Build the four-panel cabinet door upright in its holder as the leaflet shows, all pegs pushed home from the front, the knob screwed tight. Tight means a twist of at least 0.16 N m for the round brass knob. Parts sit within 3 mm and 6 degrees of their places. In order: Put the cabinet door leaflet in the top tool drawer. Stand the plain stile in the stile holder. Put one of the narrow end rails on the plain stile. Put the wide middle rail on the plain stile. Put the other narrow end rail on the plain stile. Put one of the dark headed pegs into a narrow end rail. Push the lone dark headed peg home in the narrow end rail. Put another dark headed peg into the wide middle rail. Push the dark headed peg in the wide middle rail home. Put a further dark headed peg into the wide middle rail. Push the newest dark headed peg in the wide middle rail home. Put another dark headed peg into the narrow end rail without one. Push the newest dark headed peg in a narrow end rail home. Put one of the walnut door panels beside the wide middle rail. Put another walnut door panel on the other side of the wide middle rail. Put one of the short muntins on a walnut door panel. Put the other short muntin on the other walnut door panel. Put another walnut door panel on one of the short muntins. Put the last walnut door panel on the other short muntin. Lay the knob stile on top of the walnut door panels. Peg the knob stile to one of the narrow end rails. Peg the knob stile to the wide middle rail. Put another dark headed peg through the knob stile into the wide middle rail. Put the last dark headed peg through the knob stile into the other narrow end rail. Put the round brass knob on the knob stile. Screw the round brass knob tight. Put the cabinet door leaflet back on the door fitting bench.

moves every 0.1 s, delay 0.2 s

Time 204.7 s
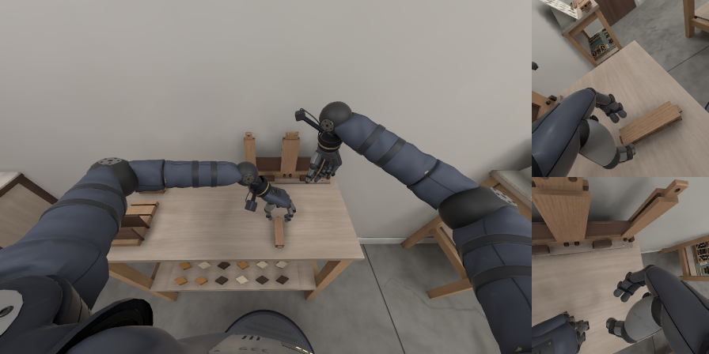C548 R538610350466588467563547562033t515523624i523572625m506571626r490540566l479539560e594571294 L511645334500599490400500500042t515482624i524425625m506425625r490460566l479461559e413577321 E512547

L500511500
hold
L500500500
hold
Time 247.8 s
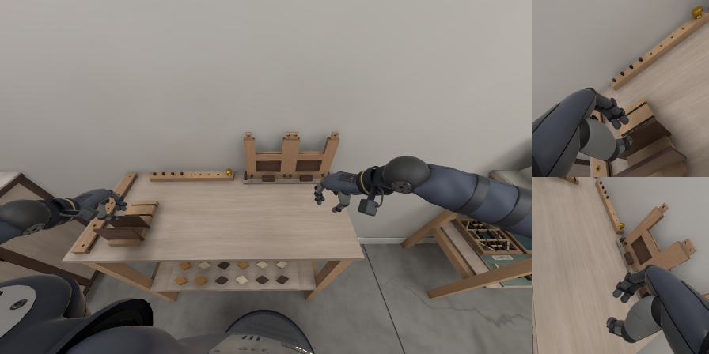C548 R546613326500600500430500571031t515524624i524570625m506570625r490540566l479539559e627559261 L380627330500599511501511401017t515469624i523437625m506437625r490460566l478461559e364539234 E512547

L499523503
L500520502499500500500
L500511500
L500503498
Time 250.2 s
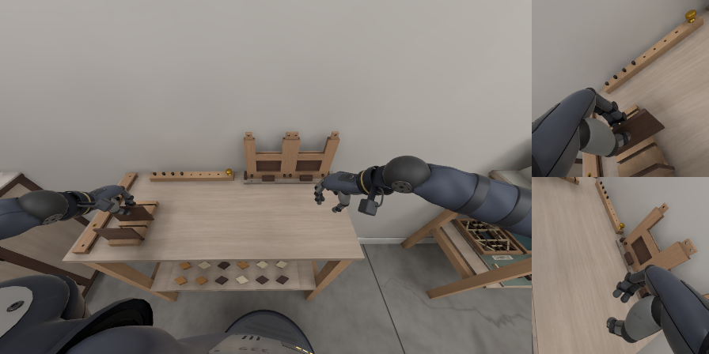C548 R546613326500600501430500571031t515524624i524570625m506570625r490540566l479539559e627559261 L389626334500600507502507400002t515462624i523445625m506445625r490460560l479460554e363542239 E512547

L556478520502500500500
L555479519502500500500i499504499r500499499l500500499
R500500500 L554479518503501500500
L554478519503501500500
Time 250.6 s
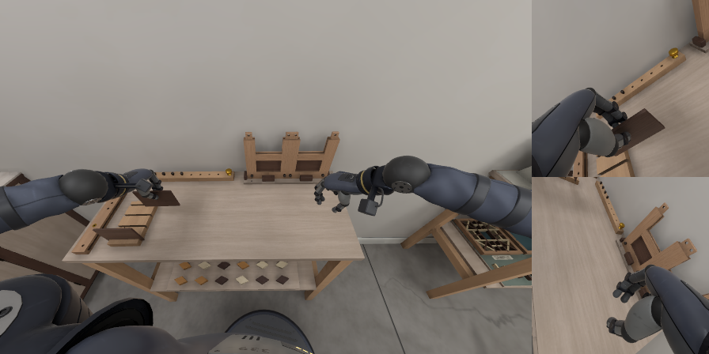C548 R546613326500600501430500571031t515524624i524570625m506570625r490540566l479539559e627559261 L416615343500599511502511401002t515462624i524445625m506445625r490459558l478459553e362550256 E512547

L555477519502500500500
L556477519502500500500
L556478519503500500500e528509563
L555478519503500500500e534503561
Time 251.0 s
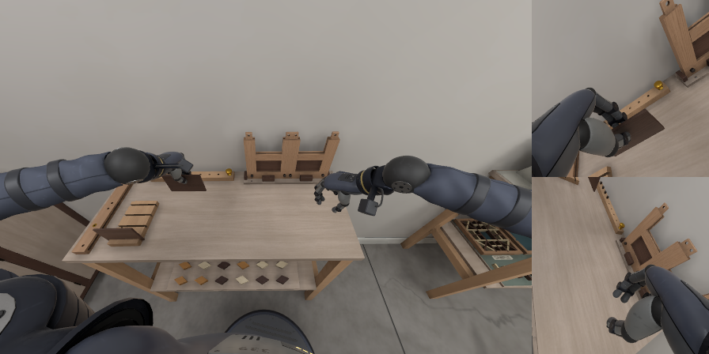C548 R546613326500600501430500571031t515524624i524570625m506570625r490540566l479539559e627559261 L440605351500599515501515401002t515462624i524445626m506445625r490458557l478459552e369557281 E512547

L554477518
L555477518502501500500
L555477518503501500500
L555478518503500500500
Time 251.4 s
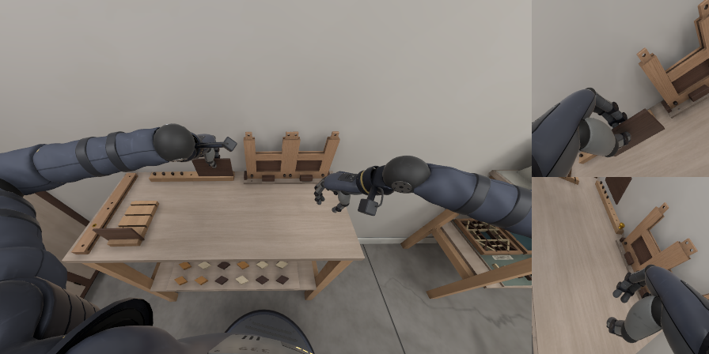C548 R546613326500600500430500571031t515524624i524570625m506570625r490540566l479539559e627559261 L462596358501598517501517402002t515462624i524445626m506445625r490458557l478459552e381558300 E512547

Re500499500 L555478519503500500500e553491538
L555479519503500500500e554488532
L555479518503500500500e554489526
L555479518503500500500e554490521
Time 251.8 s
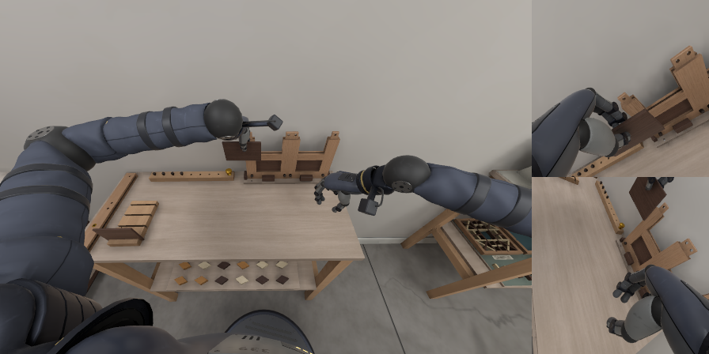C548 R546612326500600501430500571031t515524624i524570625m506570625r490540566l479539559e627559261 L489585367500598522501522402002t515462624i524445626m506445625r490458557l478459552e409554322 E512547

L555480518504500500500e555487516
L555481519504500500500
L556482519504501500500
L557484519504501500500
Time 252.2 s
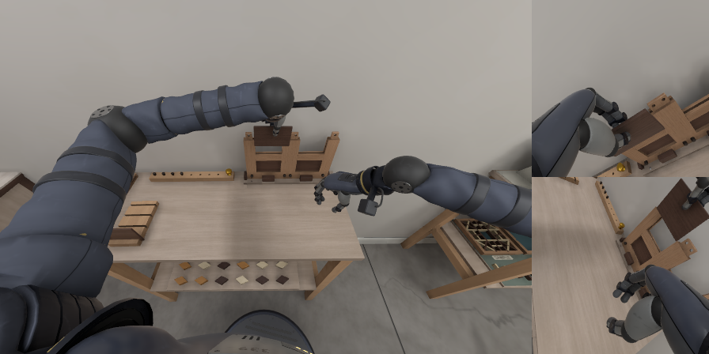C548 R546613326500600500430500571031t515524624i524570625m506570625r490540566l479539559e627559261 L510578374500597525501525403002t515462624i524445626m506445625r490458557l478459552e428551329 E512547

L556487519505500500500
L553492518506500500500e555493494
L547498516506501499500e549495492
L531505511504501499500
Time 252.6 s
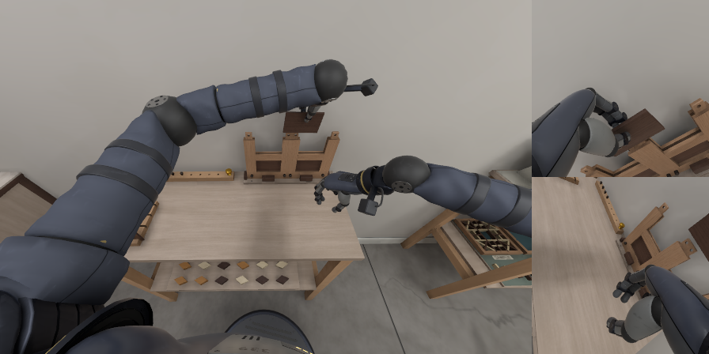C548 R546613326500600501430500571031t515524624i524570625m506570625r490540566l479539559e627559261 L535572382499595530500530405002t515462624i524445626m506445625r490458557l478459552e453547330 E512547

L515511507503500500500
L503508504
L498503502501500499500
hold
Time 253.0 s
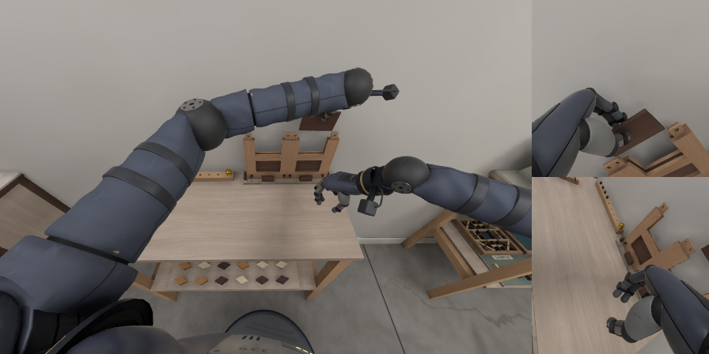C548 R546613326500600501430500571031t515524624i524570625m506570625r490540566l479539559e627559261 L547574387499594535500535406002t515462624i524445626m506445625r490458557l478459552e469547327 E512547

L501500499
hold
hold
L499502500501501499500
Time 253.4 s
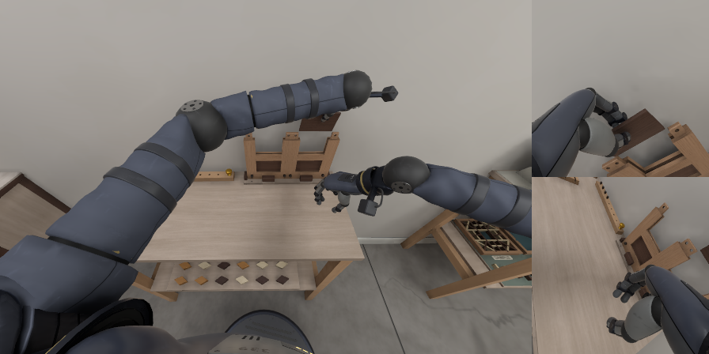C548 R546613326500600501430500571031t515524624i524570625m506570625r490540566l479539559e627559261 L548575387500593536500536407002t515462624i524445626m506445625r490458557l478459552e469547327 E512547

L499505499501501498500
L499508499501501498500
L500510500
L500512500500500500500
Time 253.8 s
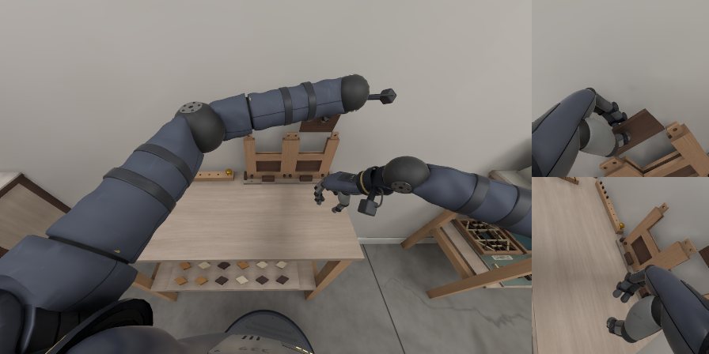C548 R546613326500600501430500571031t515524624i524570625m506570625r490540566l479539559e627559261 L548576387502593536500537407002t515462624i524445626m506445625r490458557l478459552e468548327 E512547

L500513500
L500508500
L500502500
Li499505498m500503499
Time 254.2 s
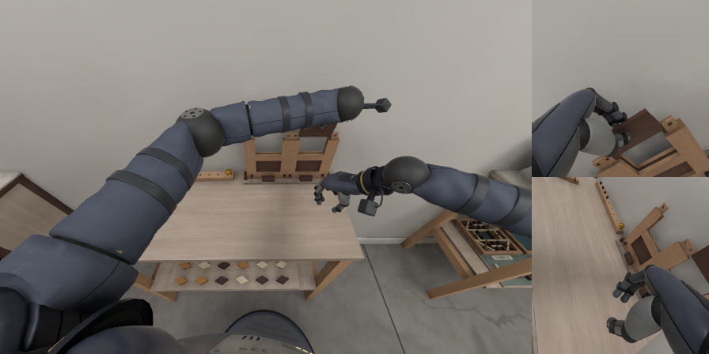C548 R546613326500600501430500571031t515524624i524570625m506570625r490540566l479539559e627559261 L547581387502593537500537407002t515462624i524445626m506445625r490458557l478459552e467552327 E512547

hold
hold
L499501500
L499502499
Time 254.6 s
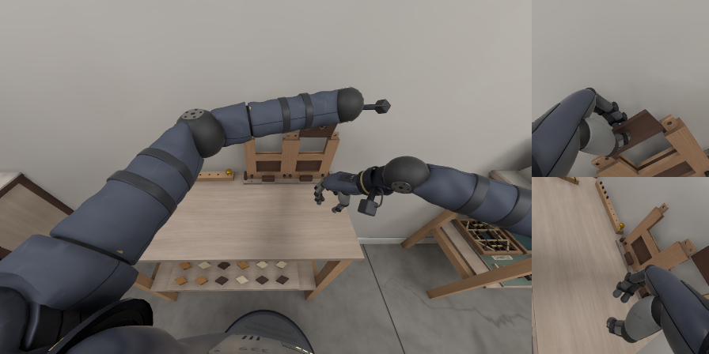C548 R546613326500600501430500571031t515524624i524570625m506570625r490540566l479539559e627559261 L548582387503593537500537407002t515463624i524446625m506445625r490458557l478459552e467552327 E512547

L499502499
L499502500
L500502500
L500501499
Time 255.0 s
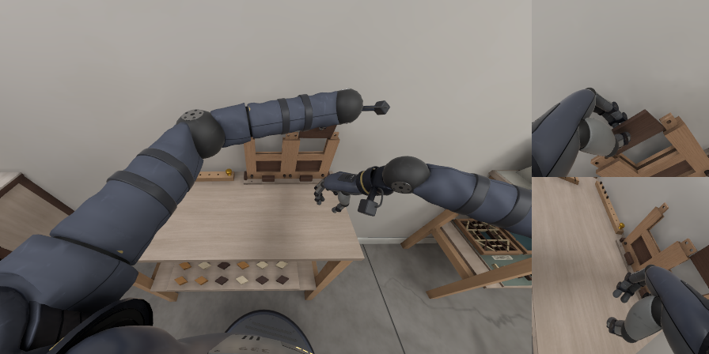C548 R546613326500600501430500571031t515524624i524570625m506570625r490540566l479539559e627559261 L547582387503593537500537407002t515463624i524446625m506445625r490458557l478459552e467552327 E512547

L501501498499500500500
L500500499498500500500
L499499503493500500500
L498498507489500500500
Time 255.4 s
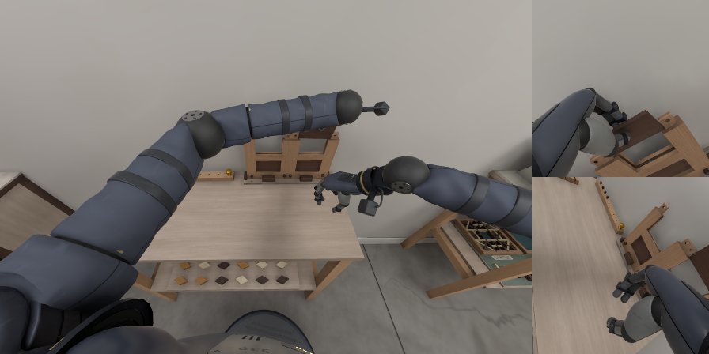C548 R546613326500600501430500571031t515524624i524570625m506570625r490540566l479539559e627559261 L548583386502593536500536407002t515463624i524446625m506445625r490458557l478459552e467553327 E512547

L500499509488500500500
L502500509488500500500e512489495
L501500508490500500500e510487495
L498500507492500500500e507491496
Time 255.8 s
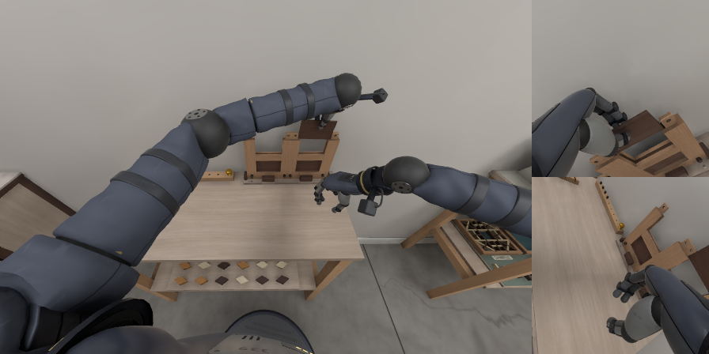C548 R546613326500600501430500571031t515524624i524570625m506570625r490540566l479539559e627559261 L547583389502598521500521402002t515463624i524446625m506445625r490458557l478459552e470552327 E512547

L498502505494500500500
L499503504496500499500
L499502502498500499500
hold
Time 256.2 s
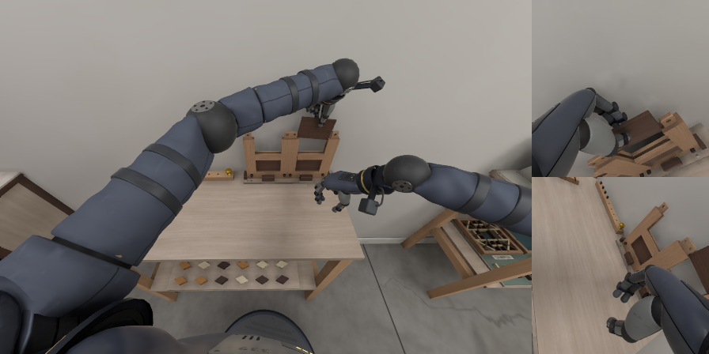C548 R546612326500600500430500571031t515524624i524570625m506570625r490540566l479539559e627558262 L547583391502600509500509400002t515463624i524446625m506445625r490458557l478459552e474547325 E512547

hold
L499496500
L499491500
L499491498504499499500
L499495495508499497500
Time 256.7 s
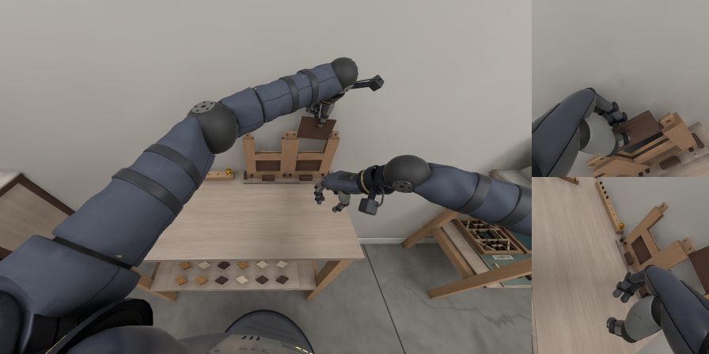C548 R546612326500600501430500571031t515524624i524570625m506570625r490540566l479539559e627558261 L547582391502600508500508400002t515463624i524446625m506445625r490458557l478459552e474547325 E512547

L498500492511500495500
L498502490513500494500
L498502490512500495500
L499502492509500496500
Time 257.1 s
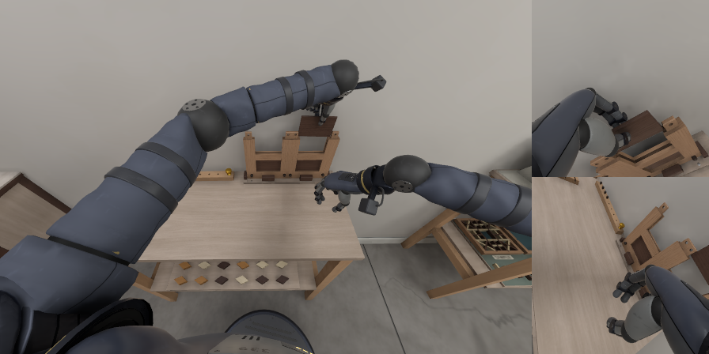C548 R546612326500600501430499571031t515524624i524570625m506570625r490540566l479539559e627558261 L547580390506598519501519402002t515463624i524446625m506445625r490458557l478459552e468547327 E512547

L500501496505500497500
hold
hold
hold
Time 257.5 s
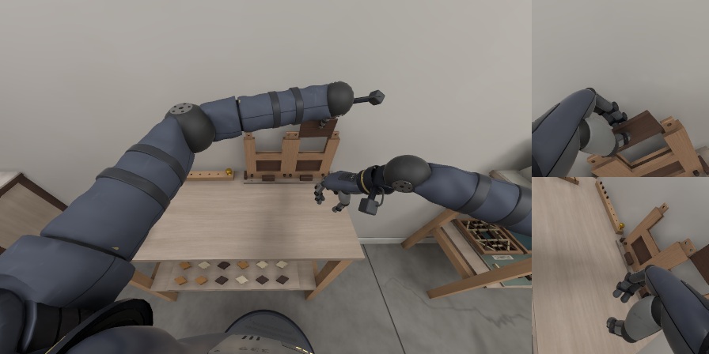C548 R546612326500600501430500571031t515524624i524570625m506570625r490540566l479539559e627558261 L547581387513594532503532405002t515463624i524446625m506445625r490458557l478459552e462550329 E512547

L501499499501499503500
L503499499502497506500
L503499499
hold
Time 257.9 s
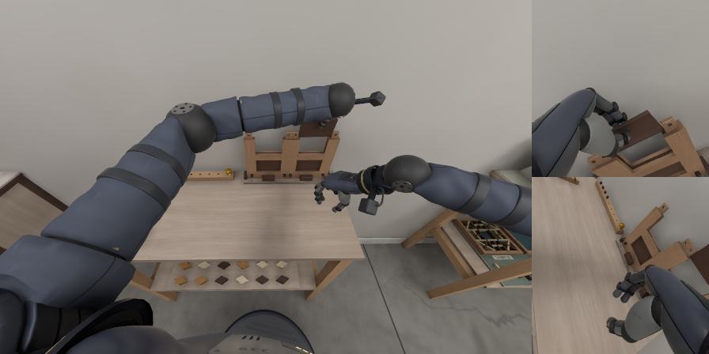C548 R546612326500600500430500571031t515524624i524570625m506570625r490540566l479539559e627558261 L547581387510594533503533406002t515463624i524446625m506445625r490458557l478459552e463550328 E512547

hold
hold
hold
L499501499500499501500
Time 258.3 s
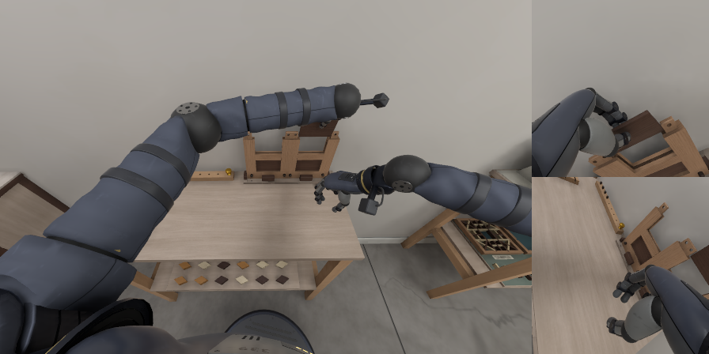C548 R546612326500600500430500571031t515524624i524570625m506570625r490540566l479539559e627558261 L547581387507594534504534406002t515463624i524446625m506445625r490458557l478459552e466549328 E512547

L499502499
L500502499
L500502500
L500502499
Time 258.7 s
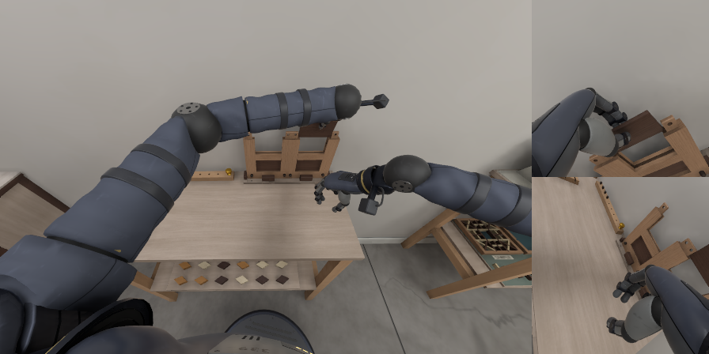C548 R546612326500600501430500571031t515524624i524570625m506570625r490540566l479539559e627558261 L547581387506594534504534406002t515463624i524446625m506445625r490458557l478459552e465549328 E512547

hold
L500501499
L500500500498500500500
L499499503493500500500e503495499
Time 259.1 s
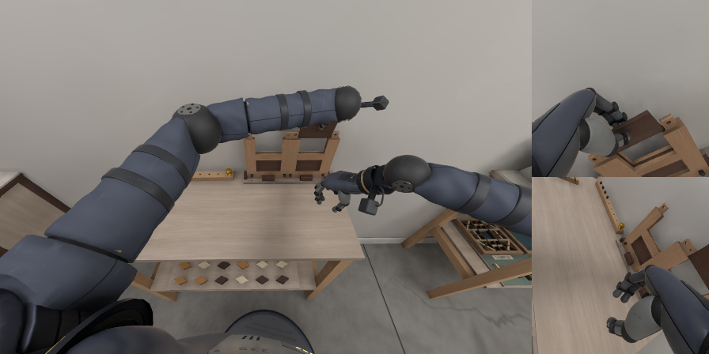C548 R546612326500600500430500571031t515524624i524570625m506570625r490540566l479539559e627558261 L547582387506594534504534406002t515463624i524446625m506445625r490458557l478459552e466550328 E512547

L498498506489500500500
L500498508487500500500
L502500509488500500500
L501500509490500500500
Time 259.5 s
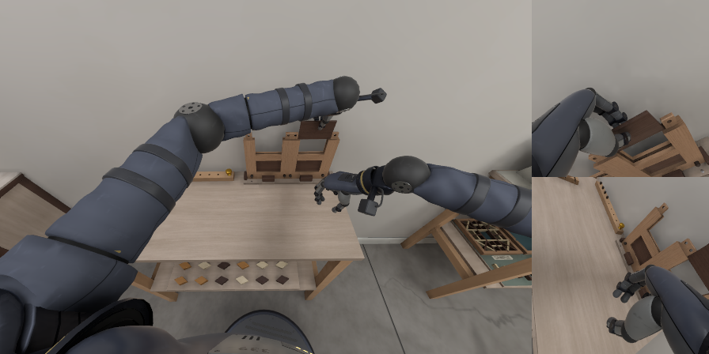C548 R546613326500600501430500571031t515524624i524570625m506570625r490540566l479539559e627559261 L547583388506598520504520402002t515463624i524446625m506445625r490458557l478459552e469549327 E512547

L499501507492500500500
L498502505494500500500
L499502503496500500500
L500502501
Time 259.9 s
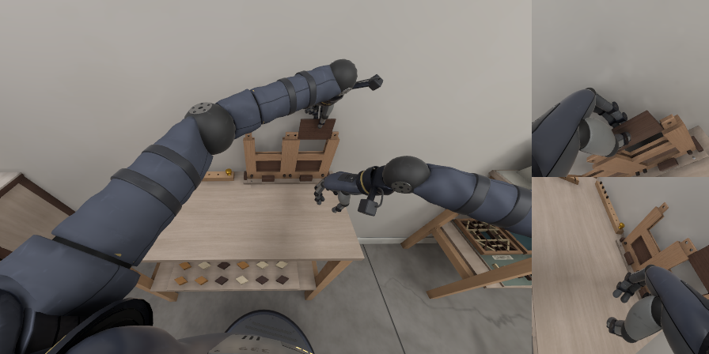C548 R546613326500600500430500571031t515524624i524570625m506570625r490540566l479539559e627559261 L547583391506600507504507400002t515463624i524446625m506445625r490458557l478459552e474548325 E512547

hold
hold
hold
L500510500
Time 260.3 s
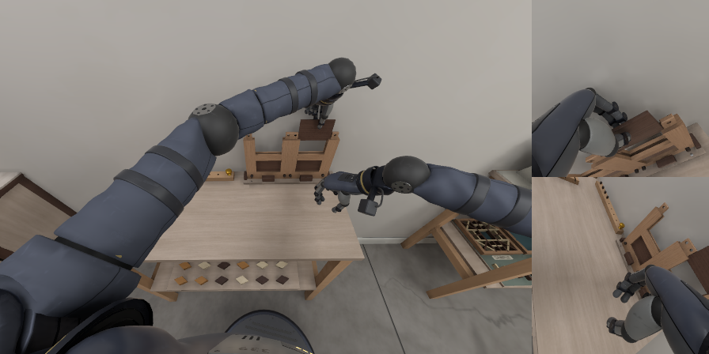C548 R546613326500600501430500571031t515524624i524570625m506570625r490540566l479539559e627559261 L547584391506600506504505400002t515463624i524446625m506445625r490458557l478459552e475548325 E512547

L500521501499500500500
L500528501
L500530501499499500500
L500524500
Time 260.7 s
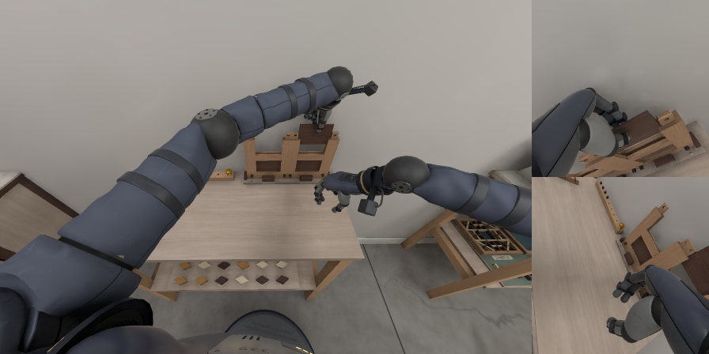C548 R546613326500600501430500571031t515524624i524570625m506570625r490540566l479539559e627559262 L547590392506600505504504400002t515463624i524446625m506445625r490458557l478459552e475551325 E512547

L500517499
L500512499
L500509500
L500505500
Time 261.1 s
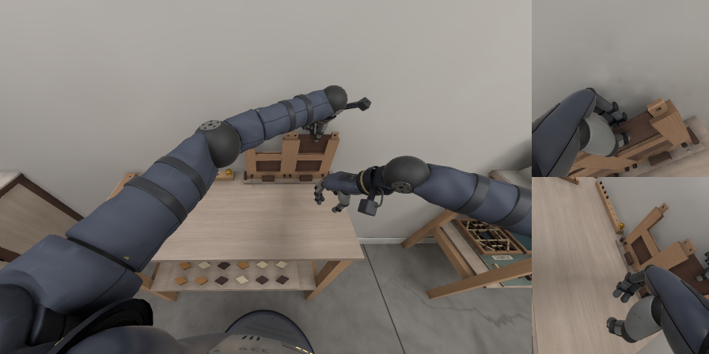C548 R546613326500600501430500571031t515524624i524570625m506570625r490540566l479539559e627559261 L547600392505600504505504400002t515463624i524446625m506445625r490458557l478459552e475557325 E512547

hold
Li499503499m500504498
hold
R498500500 Lt500495498i499502499m500503498
R487500500500503500500 Lt500498500i500501500m500501500
R472500499500505500500 Lt500501500i500499500m500499500
